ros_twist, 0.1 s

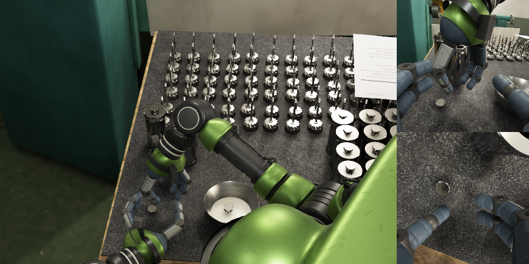R 640 -41 60, 5 1 -100, -21 -98 -2, 31, tips 0 -25 145, 12 23 146, -12 24 147. L 587 20 118, 63 -78 -2, -78 -63 0, 72, tips 0 45 145, 12 -44 147, -12 -44 147. Camera -161 511 1157, 57 -46 -68, -64 -77 -1

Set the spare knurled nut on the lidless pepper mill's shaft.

right_twist: {linear: {x: 0.059, y: 0.068, z: -0.015}, angular: {x: 0.03, y: 0.08, z: 0.10}}
right_gripper: {position: 0.031}
right_thumb: {thumb_x: 0.000, thumb_y: 0.000, thumb_z: 0.000}
right_index: {index_x: 0.000, index_y: 0.000, index_z: 0.000}
right_middle: {middle_x: 0.000, middle_y: 0.000, middle_z: 0.000}
left_twist: {linear: {x: 0.000, y: 0.000, z: 0.000}, angular: {x: 0.00, y: 0.00, z: 0.00}}
left_gripper: {position: 0.073}
left_thumb: {thumb_x: 0.000, thumb_y: 0.000, thumb_z: 0.000}
left_index: {index_x: 0.000, index_y: 0.000, index_z: 0.000}
left_middle: {middle_x: 0.000, middle_y: 0.000, middle_z: 0.000}
